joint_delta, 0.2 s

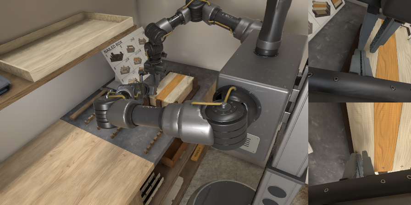R joints 106 15 -117 88 -67 15 63, 571 -148 925, 2 1 -100, -99 -15 -3, 14. L joints 81 12 -107 82 -10 5 -100, 579 -131 901, 15 -87 -48, -99 -17 0, 1. Torso joints 705. Base. Camera -35 672 1589, 48 -62 -62, -83 -56 -9

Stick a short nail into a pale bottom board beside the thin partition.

R499491496486491516492500 L501499500501498501502499 T499 B500500500
